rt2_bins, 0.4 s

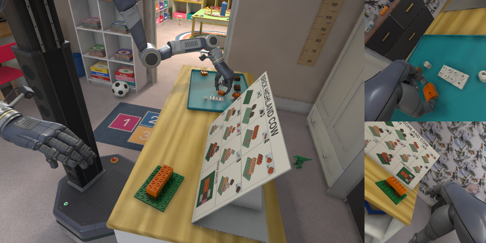R 345 -276 927, 43 8 -90, 85 30 44, 96, tips 15 -12 123, 21 106 124, 4 106 125, -13 107 122, -28 104 102. L 470 482 808, 1 0 -100, -99 17 -1, 22, tips 15 -21 124, 15 -74 125, 6 -43 74, -10 -40 66, -21 -39 59. Base. Camera 717 -455 1311, -35 71 -61, 88 48 6

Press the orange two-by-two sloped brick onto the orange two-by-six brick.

0 128 128 128 128 128 128 0 128 128 128 128 128 128 128 128 128 128 128 128 128 128 128 128 128 126 128 128 128 217 128 124 128 128 132 128 128 128 128 128 128 128 128 128 128 128 128 128
